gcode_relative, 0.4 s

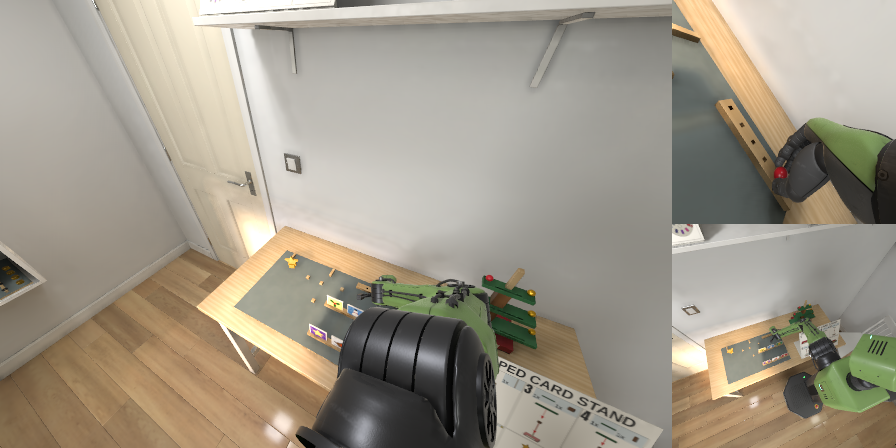R 172 -649 37, -25 -19 -95, 31 -95 10, 14, tips 15 31 124, 24 60 126, 6 61 125, -10 40 63. Base. Head -60 39. Camera 92 -75 842, 39 -68 -63, -87 -50 0

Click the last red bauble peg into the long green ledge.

G91 G1 X0.0 Y0.0 Z2.0 A0.0 B0.0 C0.0 S0.0
M100 (thumb) 0.2 1.1 -0.6
M100 (index) -0.1 -1.1 -0.6
M100 (ring) 0.0 0.0 -2.7
